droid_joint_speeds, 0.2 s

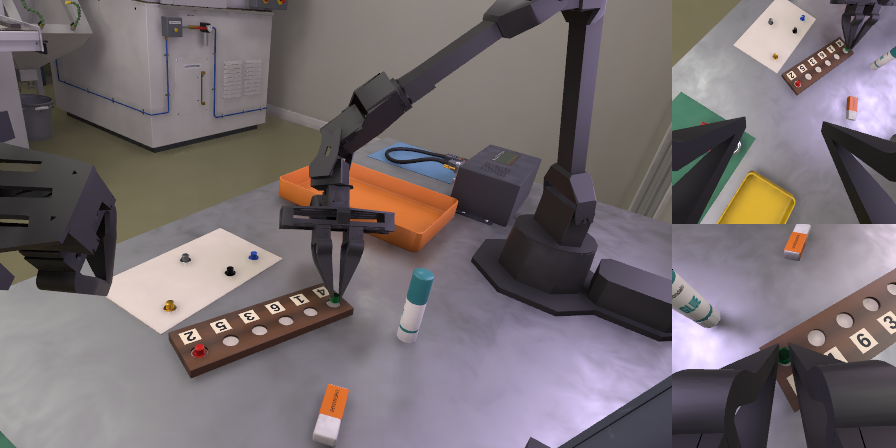R joints 36 17 117 45 60 56, 271 -166 30, -40 46 -79, 75 66 0, 8. L joints 44 -6 111 20 48 155, 318 146 179, 15 -50 -85, -87 -47 12, 66. Camera 59 259 369, 42 -78 -46, -84 -53 14

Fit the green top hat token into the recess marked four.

[0.00, 0.04, -0.01, 0.01, -0.05, -0.03, 0.94, 0.00, 0.00, 0.00, 0.00, 0.00, 0.00, 0.00]
